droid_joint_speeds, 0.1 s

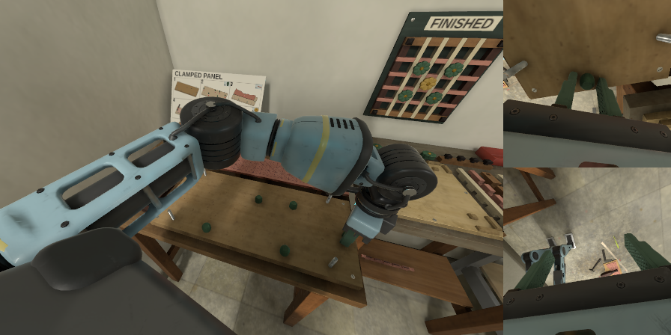R joints 156 83 -104 124 105 -103 42, 379 -399 955, 0 1 -100, 1 -100 -1, 110. L joints 129 0 -99 78 -83 83 -24, 503 -72 835, 0 0 -100, 98 -21 0, 32. Torso joints 318. Base. Head 29 41. Camera 216 40 1226, 66 36 -66, 48 -88 0

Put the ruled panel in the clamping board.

[0.00, 0.00, 0.00, 0.00, 0.00, 0.00, 0.00, 0.00, 0.06, 0.02, 0.04, 0.01, 0.04, 0.06, -0.01, 0.71, 0.000, 0.000, 0.000, 0.00, 0.00, 0.00]
